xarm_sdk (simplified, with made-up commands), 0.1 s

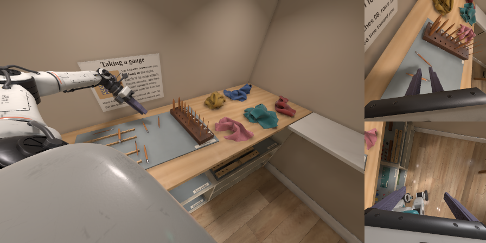R 274 -280 331, 15 3 -99, -29 -95 -8, 128. L 404 616 115, 42 -37 -83, 13 -88 46, 25. Base. Head 42 41. Camera 132 57 545, 56 51 -66, 67 -74 0
right.set_servo_cartesian([274.4, -279.7, 330.9, -175.6, -7.4, -17.7])
right.set_gripper_position(850)
left.set_servo_cartesian([403.9, 615.8, 114.7, 151.2, -18.8, 18.5])
left.set_gripper_position(164)
base.move(0.0, 0.0, 0.0)
head.move(42.4, 41.2)

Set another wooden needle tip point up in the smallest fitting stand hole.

right.set_servo_cartesian([274.6, -280.1, 331.0, -175.5, -7.4, -17.7])
left.set_servo_cartesian([373.5, 623.0, 113.8, 152.0, -12.9, 24.4])
head.move(42.3, 41.2)
